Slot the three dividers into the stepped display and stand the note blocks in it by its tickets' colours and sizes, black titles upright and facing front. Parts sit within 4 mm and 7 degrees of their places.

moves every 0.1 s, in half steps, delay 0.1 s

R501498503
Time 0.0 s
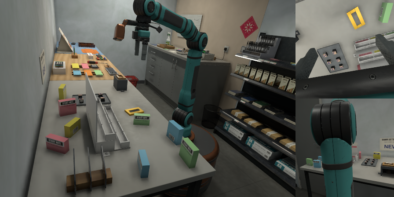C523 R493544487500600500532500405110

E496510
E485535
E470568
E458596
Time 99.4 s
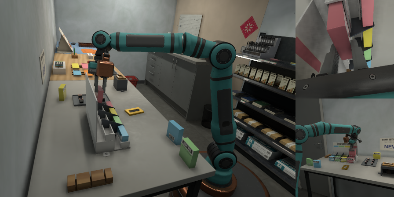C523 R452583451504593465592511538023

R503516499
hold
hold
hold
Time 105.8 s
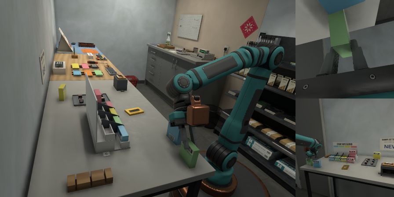C523 R548599383522576439594500534024

hold
R499488502500506500500
R497480503500514500500
R488478504500526500500
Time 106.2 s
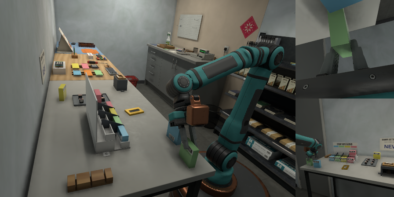C523 R548599383521576438595500532023

R479484506500538500500
R471486508502544499500
R465486511502548498500
R462484513502548500500
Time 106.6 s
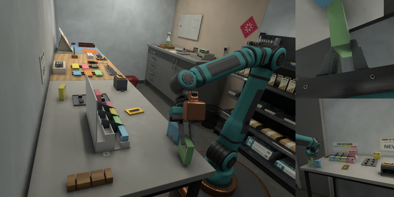C523 R544596384508576436599498510023

R459484513500548500500
R458482516500546500500
R455482518502548498500
R454482517502548498500
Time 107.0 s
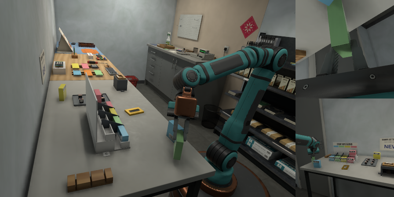C523 R536594387490577437598498481023

R455482519502548500500
R454480519502546499500
R454480520502546499500
R453478523499548498500
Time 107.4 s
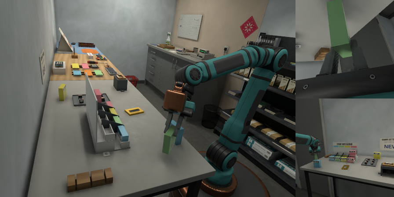C523 R527591390473578443588496453023

R452478525500548500500
R450474526500548500500
R449474525502548499500
R446474527500548497500
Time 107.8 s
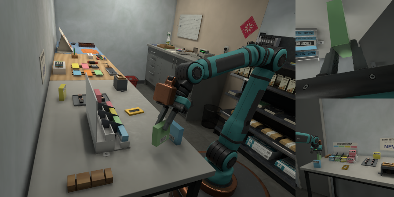C523 R518587394459578453571496430023

R447472530500548497500
R446472531498548499500
R447472531500548500500
R445472530500546500500
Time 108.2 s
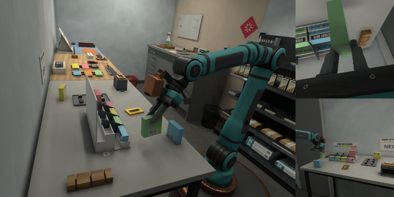C523 R509583399448579467547494412023

R445472531501546498500
R444474531499548497500
R446476531499548497500
R445478530500548498500
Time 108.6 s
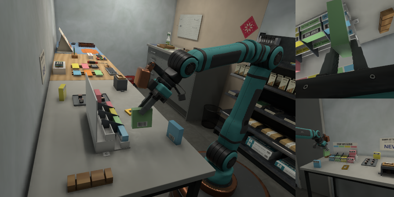C523 R498578404442580482520493402023

R444480529500548500500
R445484529500548500500
R447486529498548500500
R447486527498546498500
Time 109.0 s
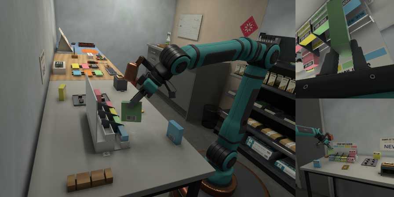C523 R488575409440580499491492401023

R449488527498546498500
R450492525500548498500
R451492524500548500500
R453494523498548501500
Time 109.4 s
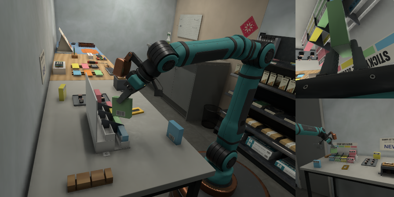C523 R479574414443581515462491408023

R457494522498546501500
R460496519498546501500
R464496518498548501500
R468498517497548500500
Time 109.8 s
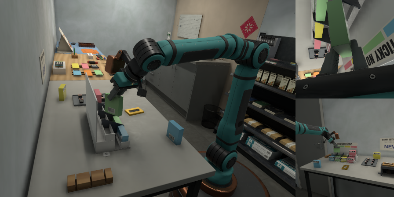C523 R471574418450581530437490423023

R472498517497548500500
R476498513497546500500
R483500511500546500500
R491498509500540500500
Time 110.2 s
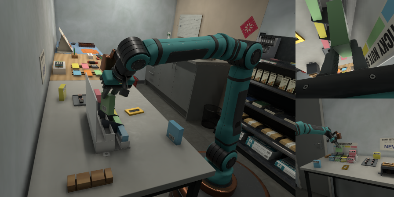C523 R466574420460582542418489444023

R496498507500534500500
R500498504499522502500
R501498503
R504496502500502500500
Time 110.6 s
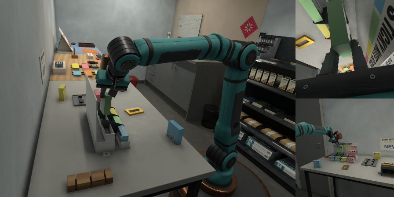C523 R465574421469582548409488461023

hold
hold
R500508500
R500516500
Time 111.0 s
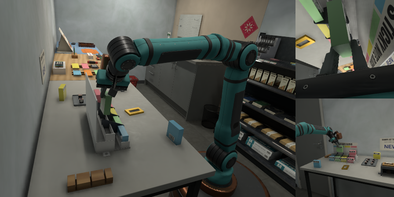C523 R465574421469582548409488461023

R499520502
R500514504
R502512505
R502512501
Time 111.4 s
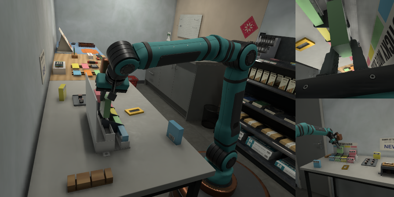C523 R464577421469582549409488461023

R504522495511500505500
R505532489520502509500
R505536487520502509500
R503530493
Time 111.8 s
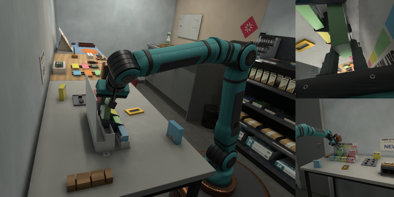C523 R465582420467577555409488461023

R502522501
R501514503
hold
hold
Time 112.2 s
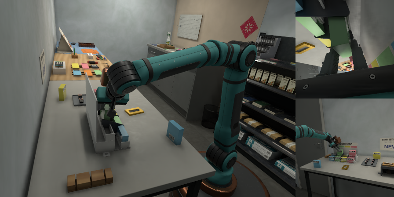C523 R465586419466575557409488461023

hold
hold
R504498502500500500526
hold
hold
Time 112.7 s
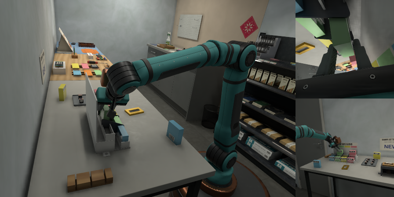C523 R465587419466575557409488461043

hold
hold
hold
R502494501
R503476497
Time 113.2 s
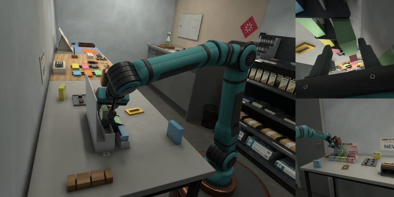C523 R465587419466575557409488461049

R506454496
R506426507
R501410529
R490404559498502499500
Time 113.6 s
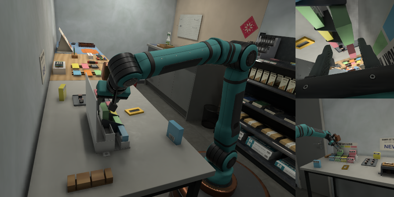C523 R466578419466575557409488461049

R477410584497502497496
R466420601495504496500
R455432607496506494500
R443444607494508493500
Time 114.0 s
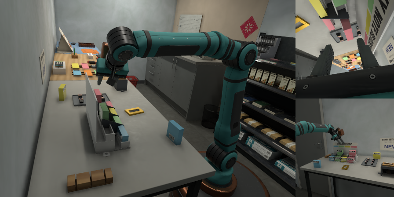C523 R461563434469577556408489463045

R433454605493510491500
R421466601491510490500
R414476597491510490500
R408490591491510490500
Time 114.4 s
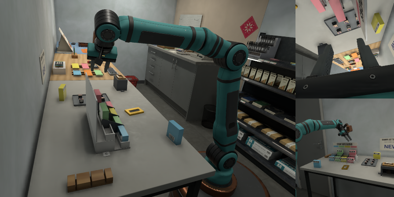C523 R448555452477582553405493469045

R403502586492510491500
R400516582494508494500
R398526579493506494500
R401536577495506495500
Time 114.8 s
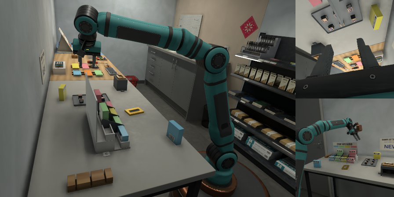C523 R431557467484586549403497474045

R400544573
R402552570499504498500
R403556567498502500500
R407562564498502500500
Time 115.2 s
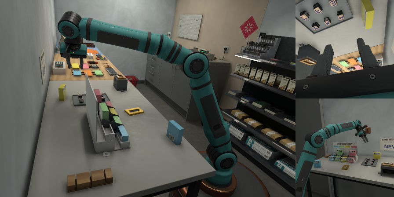C523 R412565481488587548403499477045

R409568563498502500500
R413576558498502500500
R420584554
R440588538
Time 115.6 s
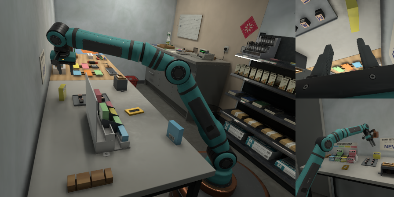C523 R396578492490588546402500478045

R464580525500502500500
R485552511
R497522503500500500500
hold
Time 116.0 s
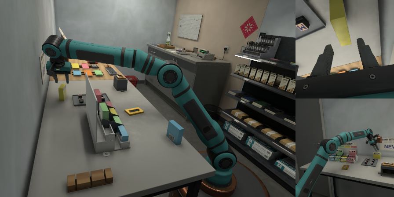C523 R389591497490588546402500479045

hold
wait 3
R503496497
R503496495
hold
